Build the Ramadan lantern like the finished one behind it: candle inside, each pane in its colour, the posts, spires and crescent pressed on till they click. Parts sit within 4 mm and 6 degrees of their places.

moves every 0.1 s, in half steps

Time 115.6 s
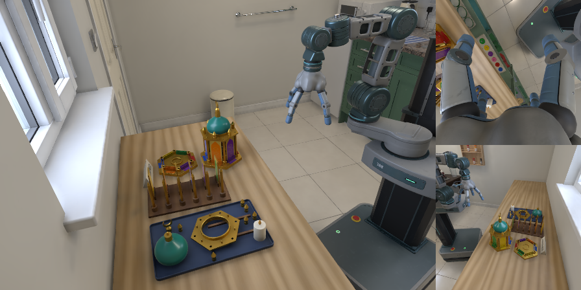C532 R577618489500600500554500416160t500407658i593500658m500593658r407500658e647548506

hold
R500494500
R500480500e500482500
R500464500e500464500
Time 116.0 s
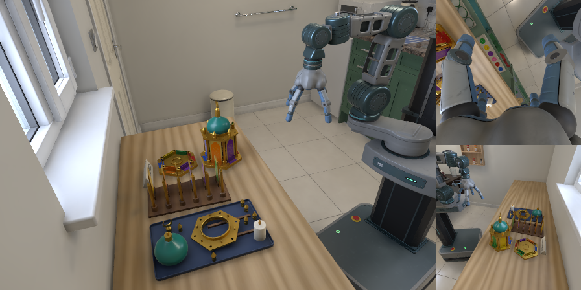C532 R577615489500600500554500416160t500407658i593500658m500593658r407500658e647547506

R500452500e500454500
R500448500e500456500
R500452500e500458500
R500460500e500458500
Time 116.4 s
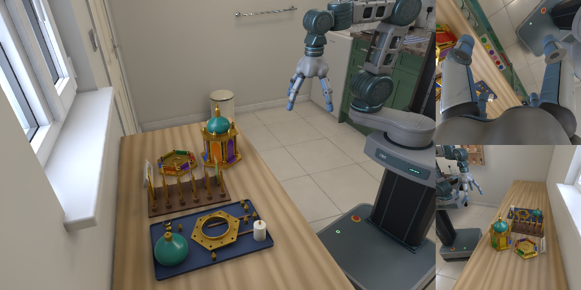C532 R577604489500600500554500416160t500407658i593500658m500593658r407500658e647538506

R500470500e500458500
R500484500e500472500
hold
hold
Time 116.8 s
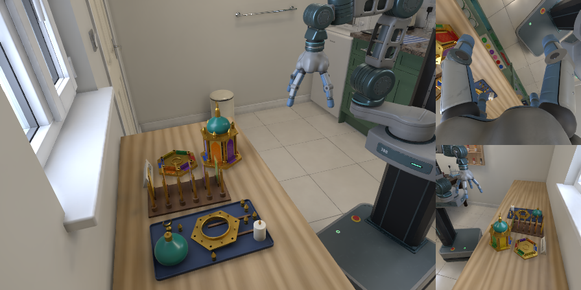C532 R577602489500600500554500416160t500407658i593500658m500593658r407500658e647532506

hold
hold
hold
R500500500 B500500496
B500500488
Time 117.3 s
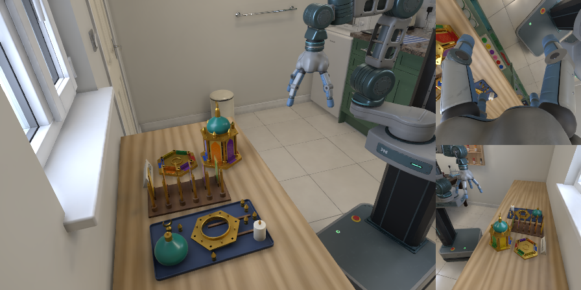C532 R577602490500600500554500416160t500407658i593500658m500593658r407500658e647532506

B500500477
B500500468
B500500460
B500500452
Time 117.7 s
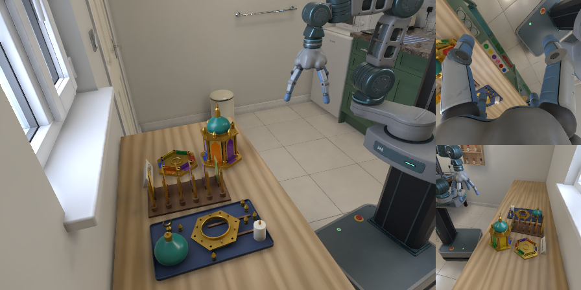C532 R579602501500600500545500411160t500407658i593500658m500593658r407500658e650532509

R500500502 B500500445
B500500439
B500500434
B500500428
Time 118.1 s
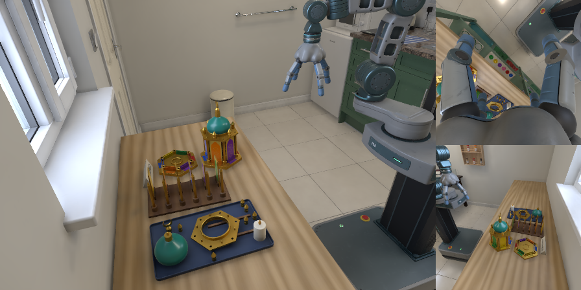C532 R584602520500600500527500404160t500407658i593500658m500593658r407500658e655532514

B500500424
B500500422
B500500420
B500500419
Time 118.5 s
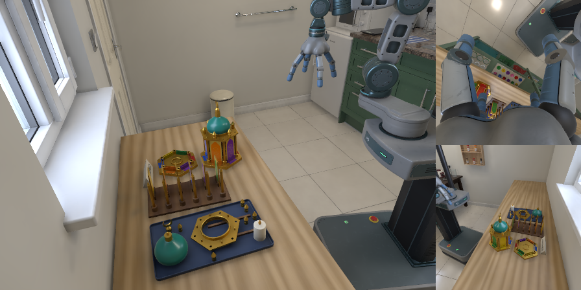C532 R596602542500600500503500400160t500407658i593500658m500593658r407500658e663532519

B500500420
B500500422
B500500424
B500500428
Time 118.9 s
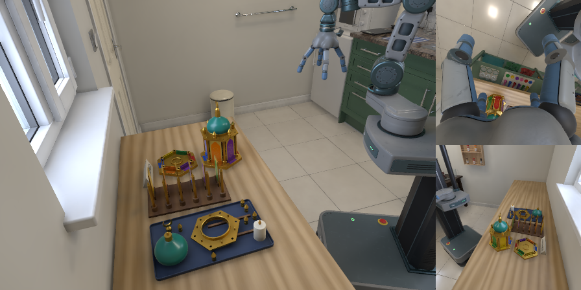C532 R612602560500600500479500402160t500407658i593500658m500593658r407500658e672532522

B500500433
B500500440
B500500446
B500500453
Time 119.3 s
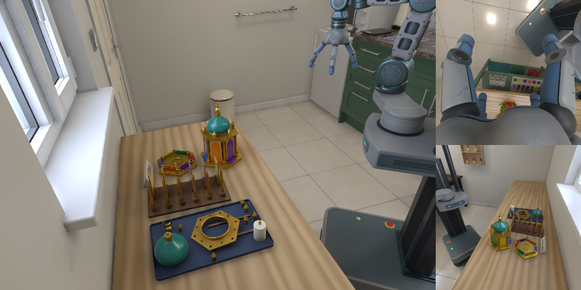C532 R627602571500600500462500407160t500407658i593500658m500593658r407500658e680532523

B500500461
B500500470
B500500479
B500500488
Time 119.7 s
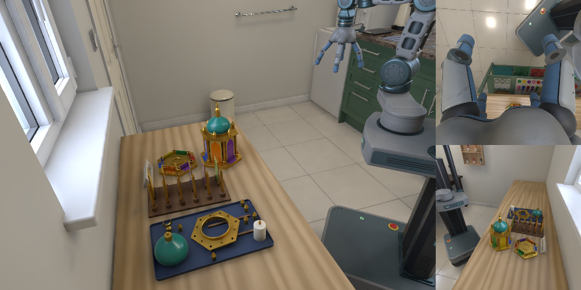C532 R635602576500600500454500411160t500407658i593500658m500593658r407500658e684532523

R498500498 B501500498
B506500509
B514500521
R496500502 B522501534
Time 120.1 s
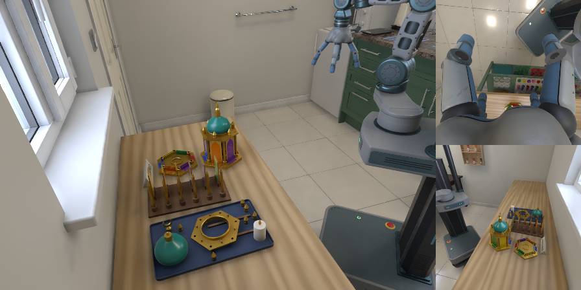C532 R628602576500600500458500409160t500407658i593500658m500593658r407500658e680532524

B530501545
B537502553
R496500500 B542502560
B546503566
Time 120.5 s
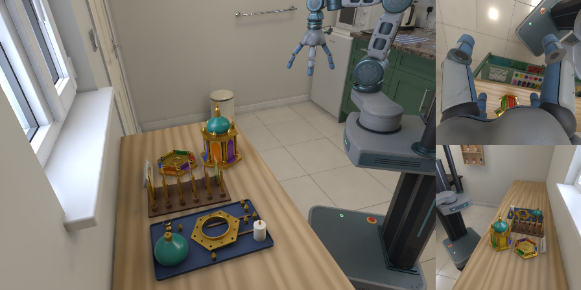C532 R597601572500600500474500404160t500407658i593500658m500593658r407500658e659532530

R498500498 B550503571
B553504574
B554504576
B553504575
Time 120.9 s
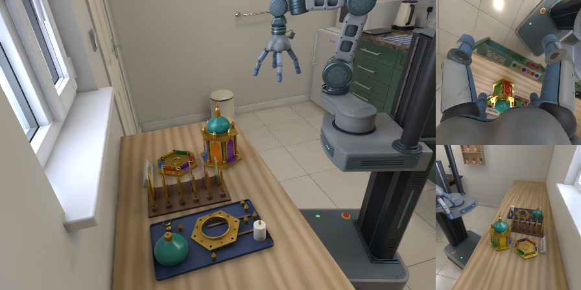C532 R556602558500600500497500400160t500407658i593500658m500593658r407500658e628532532

B552504572
B549503568
B545503562
B540502555
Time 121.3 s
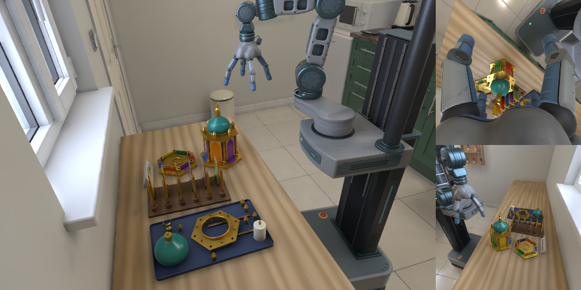C532 R524602538500600500518500402160t500407658i593500658m500593658r407500658e598532527

B533502547
B526501537
B519501526
R504500502 B511501514
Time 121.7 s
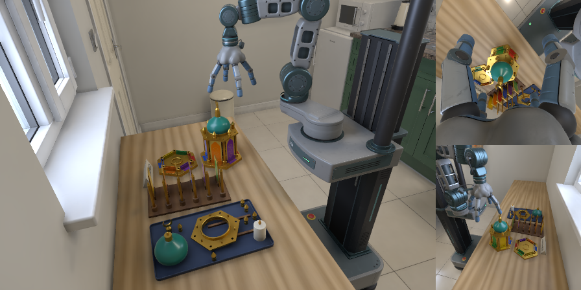C532 R509602526500600500527500404160t500407658i593500658m500593658r407500658e582532522

hold
hold
hold
R498500500
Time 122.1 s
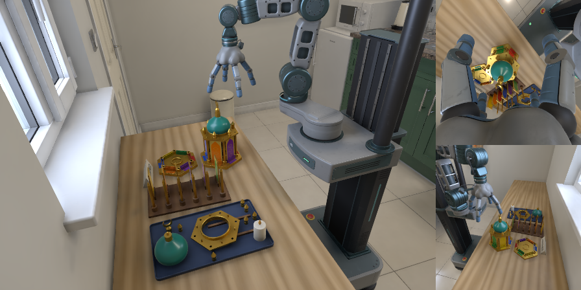C532 R509602526500600500528500404160t500407658i593500658m500593658r407500658e581532522

hold
hold
B500500500
hold
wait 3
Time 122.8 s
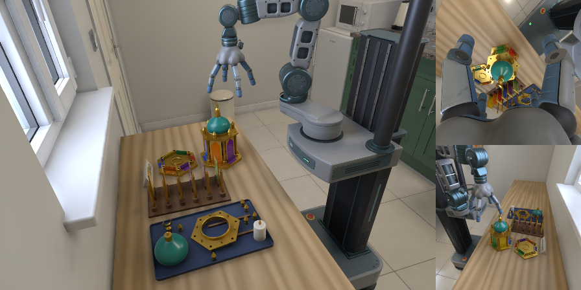C532 R509602526500600500528500404160t500407658i593500658m500593658r407500658e581532522

R503500470500496500500t500502500i498500500m500498500r502500500
R505500440500492500500t500512500i488500500m500488500r512500500
R510500410500486500500
R510500396500482500500t500511500i489500500m500489500r511500500
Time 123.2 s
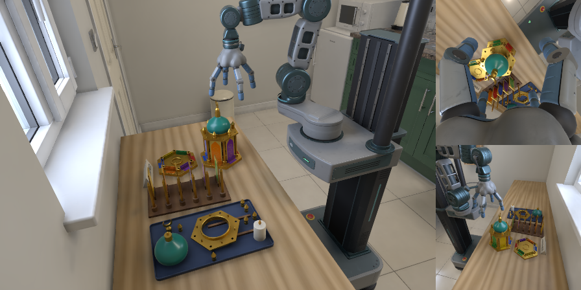C532 R510602515500600500533500406149t500416658i585500658m500585658r415500658e582533522

R510500388500478500500t500511499i490500499m500490499r510500499
R510502386498474498500t500511500i489500500m500489500r511500500
R512508386498472498500t500511500i489500500m500489500r511500500
R512516388498470500500t500512500i489500500m500489500r511500500
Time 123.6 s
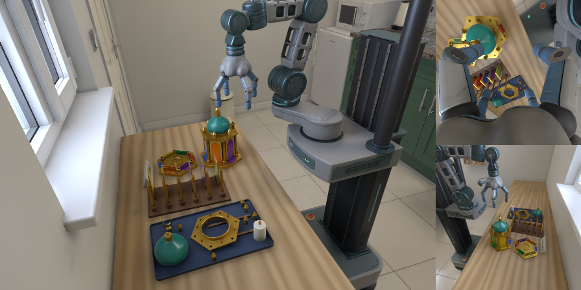C532 R513602491500600501549500413125t500429658i573500658m500573658r427500658e578534523

R510528390498468500500t500512500i489500500m500489500r511500500
R510536392498468498500t500511500i489500500m500489500r511500500
R510546394498468498500t500512500i489500500m500489500r511500500
R510552396498466500500t500512500i489500500m500489500r511500500
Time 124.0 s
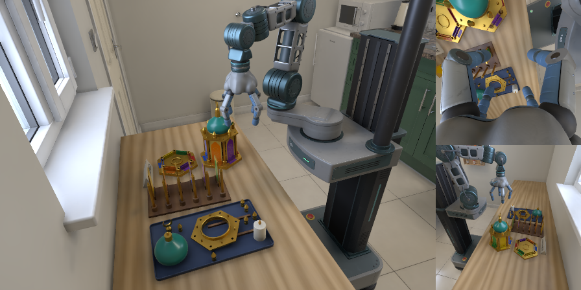C532 R516610468500600500568500427099t500443658i560500658m500560658r440500658e567533518

R510556400498466500500t500512500i488500500m500488500r512500500
R510556400498466500500t500512500i488500500m500488500r512500500
R510556400498466500500t500505500i488500500m500488500r512500500
R510556400498468500500t500506500i489500500m500489500r511500500
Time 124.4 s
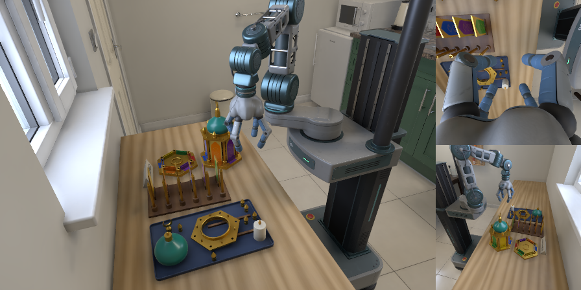C532 R518621447500600501584500446072t500457658i547500658m500547658r453500658e555532504

R508556400498468500500t500504500i494500500m500494500r506500500
R508556400498470500500t500505499i494500498m500494498r506500498
R508558400498472502500t500515495i479500493m500479493r521500493
R508558400498472502500t500501500i499500500m500499500r501500500
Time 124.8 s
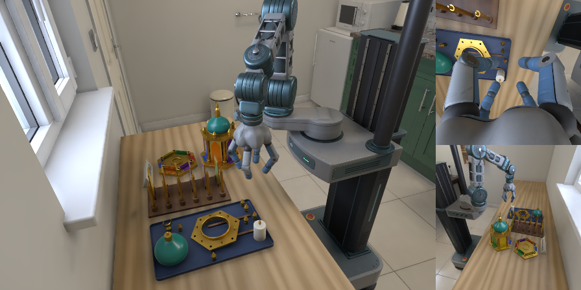C532 R520633426500600501594500466055t500463657i537500656m500537656r463500656e546533483

R508558400498476500500t500497501
R508558402498478500500r491500503e476530404
R508562414498482500500i505500501m500505501
R505562430498486502500
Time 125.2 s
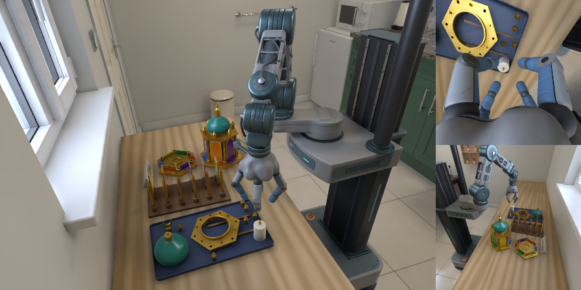C532 R523646406501600501598500482059t500461657i539500657m500539657r461500657e541539461

R501554456
R500540480498498500500
R498526496
R498514498
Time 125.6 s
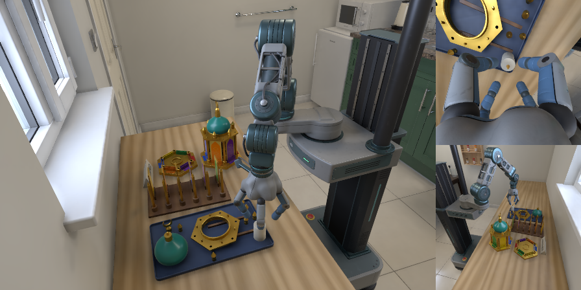C532 R523655400500600500599500485060t500461657i540500657m500540657r461500657e539543452

R500506500
hold
hold
hold
hold
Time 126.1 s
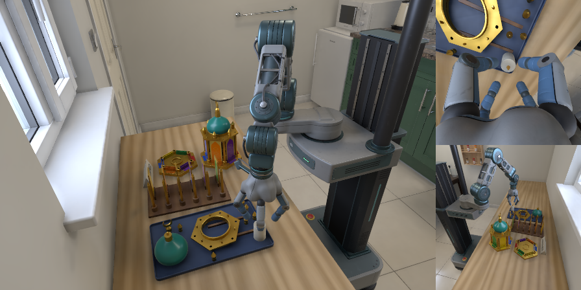C532 R523656400500600500599500485060t500461657i540500657m500540657r461500657e539543452

R496518502
R494534504
R496540504
R498540504
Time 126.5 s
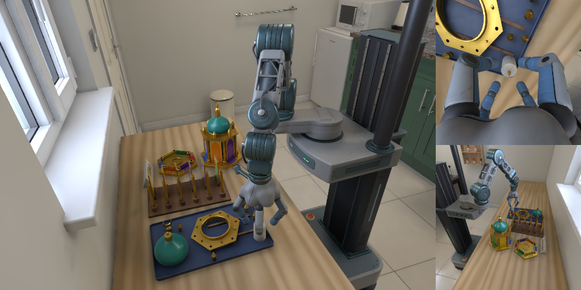C532 R522661400500600500599500485060t500461657i540500657m500540657r461500657e538545449

R500538502
R500532500
R500518500
R500506500
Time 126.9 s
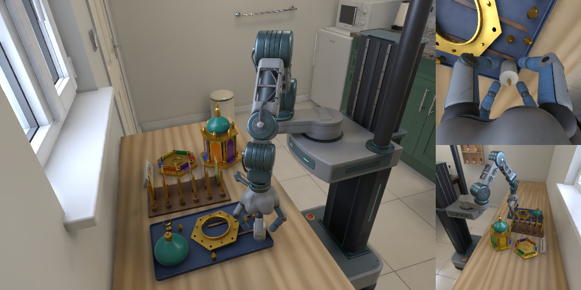C532 R522668401500600500599500485060t500461657i540500657m500540657r461500657e537548446

hold
Rt500505500i495500500m500495500r505500500
hold
Rt500505500r505500500
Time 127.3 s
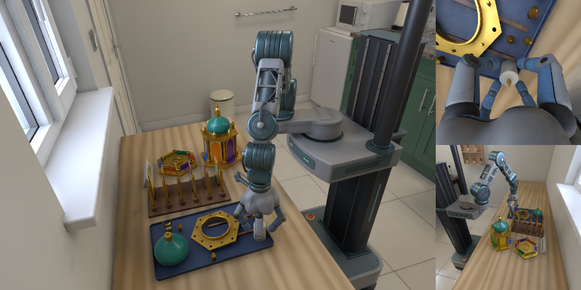C532 R522668401500600500599500485052t500465657i536500657m500536657r465500657e537548446

Rt500505500i495500500m500495500r505500500
Rt500505500i495500500m500495500r505500500
Rt500505500r505500500
Rt500505500i495500500m500495500r505500500
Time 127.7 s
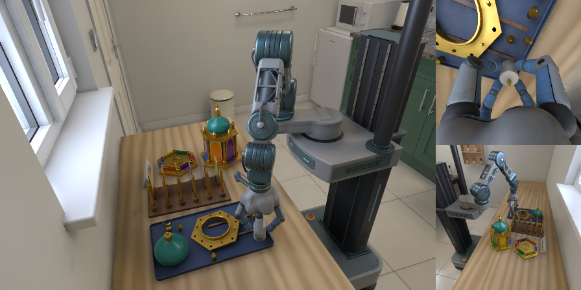C532 R522668401500600500599500485042t500470657i531500657m500531657r470500657e537548446

Rt500505500i495500500m500495500r505500500
Rt500505500r505500500
Rt500505500i495500500m500495500r505500500
Rt500503498i495500498m500495498r505500498
Rt500510495i484500493m500484493r516500493
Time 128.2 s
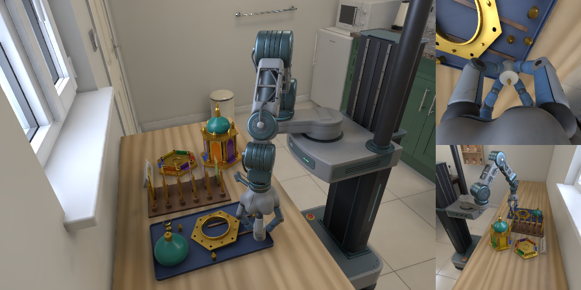C532 R522668401500600500599500485035t500474658i528500658m500528658r474500658e537548446

Rt500517491i474500486m500473486r526500486
Rt500519491i471500484m500470484r529500484
Rt500518491m500471484
hold
hold
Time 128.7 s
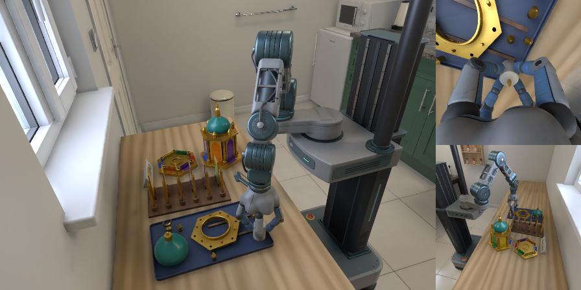C532 R522668401500600500599500485032t500476656i526500657m500526657r476500657e537548446

R500488502
R496474508
R484458524500504500500
R471446537500508500500
